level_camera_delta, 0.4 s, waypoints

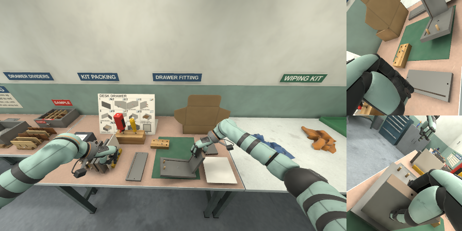R 121 517 358, -20 96 -18, -98 -21 -5, 9, tips 13 24 105, 18 45 104, 4 47 103. L -259 463 289, 0 100 0, -66 0 -75, 0, tips 18 -37 67, 14 -40 105, 5 -37 63. Base. Camera 630, 0 59 81, 100 0 0

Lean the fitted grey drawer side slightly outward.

R500501501500500500506t500497500i500503500m500503500 L500500501500500500500t500500500i500501499m500500500 B500500500
